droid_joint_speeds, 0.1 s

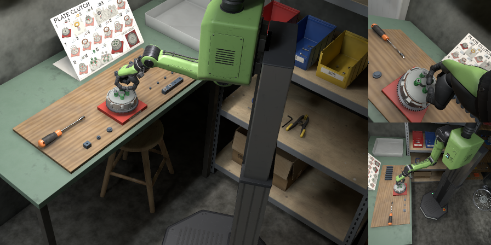R joints -5 11 106 -65 18, 457 -232 967, 0 0 -100, 97 -23 0, 0, tips 14 37 107, 25 54 108, 6 43 72, -10 41 64. Torso joints 931. Base. Camera -65 1304 2317, 13 -71 -69, -98 -21 4

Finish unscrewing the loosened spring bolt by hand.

[0.00, 0.00, 0.00, 0.00, 0.00, 1.00, -0.027, -0.045, 0.012, 0.024, 0.041, 0.018, 0.000, 0.000, 0.000, 0.000, 0.000, 0.000, 0.000, 0.000, 0.000, 0.00]
